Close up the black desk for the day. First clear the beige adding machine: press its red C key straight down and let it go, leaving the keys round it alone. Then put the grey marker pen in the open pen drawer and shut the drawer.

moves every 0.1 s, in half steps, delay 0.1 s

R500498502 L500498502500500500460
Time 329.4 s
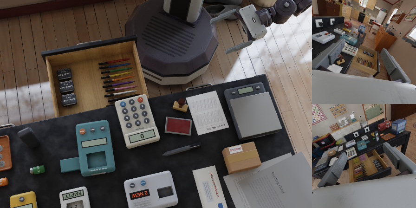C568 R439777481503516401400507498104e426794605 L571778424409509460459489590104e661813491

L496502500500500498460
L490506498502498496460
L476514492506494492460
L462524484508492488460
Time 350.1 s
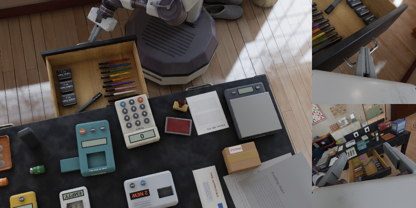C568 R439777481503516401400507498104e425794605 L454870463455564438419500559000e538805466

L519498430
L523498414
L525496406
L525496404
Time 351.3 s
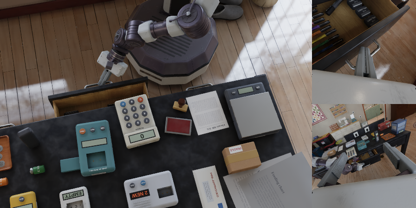C568 R439777481503516401400507498104e426794605 L467870409455565439420500560000e555787445

L525496408
L523496422
L519496440
L515496454
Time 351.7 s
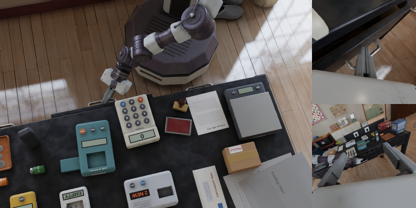C568 R439777481503516401400507498104e426794605 L471870393455565439419500559000e557787444

L514496464
L513496460
L515496454
R502500494
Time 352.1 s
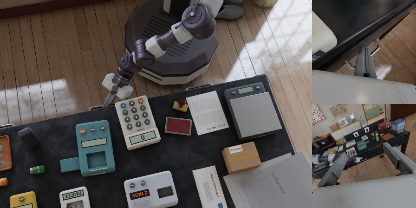C568 R439777482503516401400507498104e426794605 L472870390454565440421499561000e558787444

R502500492 L515496452
hold
hold
L517496448
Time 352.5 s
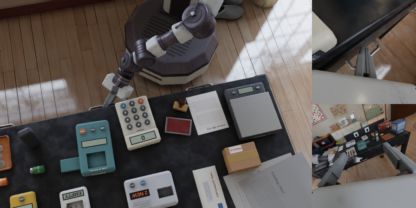C568 R439777482503516401400507498104e425793605 L472870390453566441421499561000e558787444

L517496444
L517496440
L519496438
L519496436
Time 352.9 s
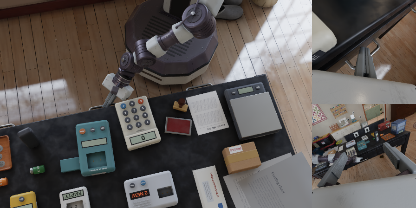C568 R439777482503516401400507498104e425793605 L472870390453566442421498562000e558788443

hold
hold
L517496444
L515496456
L510494476
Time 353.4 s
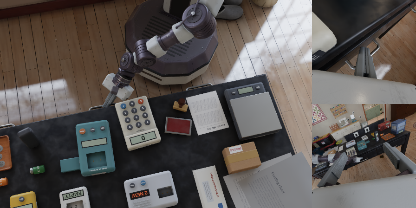C568 R439777482503516401400507498104e425793605 L472870390453566442421498562000e558787443

L506492496494492500540
L500484518494494500540
R506496504 L496474538496496500540
R504496508 L491466550498500500540e492478498
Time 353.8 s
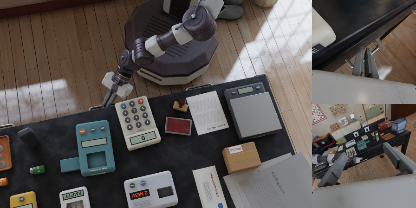C568 R439777480504516401400507498104e425794604 L472868391455564438419500559012e558787443

R502498508 L487462550500500500540
L489462548500500500540
L491462542500500500540
R502496500 L492462538500500500540
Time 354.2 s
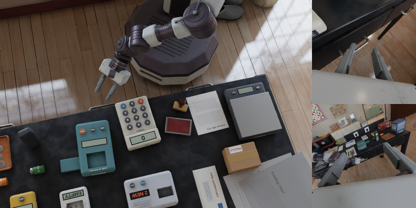C568 R439777481503516401400507498104e426795605 L469860402455564438419500559049e558782442

R504498498 L496462534500500500540
R504498500 L498470528500500500540
L498480518500500500533
L498490510
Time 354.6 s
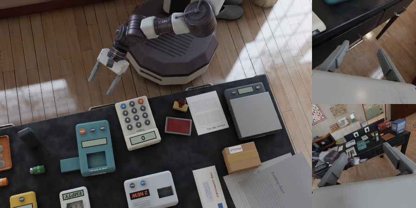C568 R439777481503516401400507498104e426794605 L468853409455564438419500559090e557778441

L500496504
hold
hold
hold
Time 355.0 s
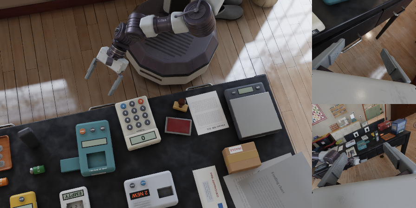C568 R439777481503516401400507498104e426794605 L467853409455564438419500559104e557778442

hold
hold
hold
hold
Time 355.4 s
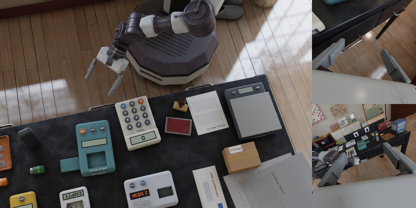C568 R439777481503516401400507498104e426794605 L467853409455564438419500559104e557778442

hold
hold
hold
hold
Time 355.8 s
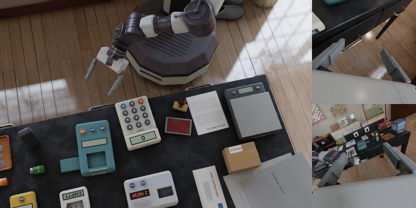C568 R439777481503516401400507498104e426794605 L467853409455564438419500559104e557778442

done
